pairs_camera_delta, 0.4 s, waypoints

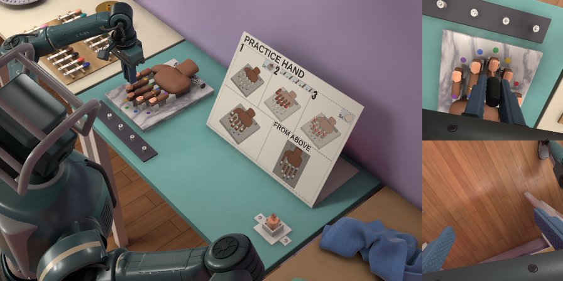R -77 549 998, 3 70 72, -41 -64 65, 110. L -236 -185 1784, 2 70 72, -63 -55 55, 18. Base. Camera 2045, -3 -70 -72

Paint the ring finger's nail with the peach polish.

L: position x=+12 y=+8 z=-3 grip=-10 | base forward=+0 left=+0 turn_left=+0.0
